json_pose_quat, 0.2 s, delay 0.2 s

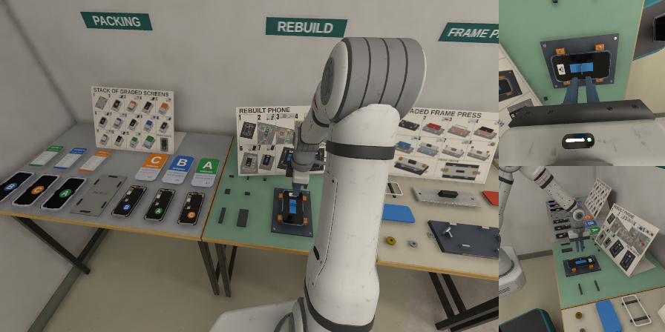R 498 -101 124, -1 0 -100, -96 29 1, 14. Base. Camera 5 138 739, 72 -11 -69, -14 -99 0
{"arm": {"position": [0.498, -0.101, 0.124], "rotation": [0.004, 0.598, -0.802, -0.003], "gripper": 0.014}, "base": [0.000, 0.000, 0.000]}

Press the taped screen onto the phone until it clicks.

{"arm": {"position": [0.499, -0.101, 0.130], "rotation": [0.005, 0.598, -0.802, -0.004]}}
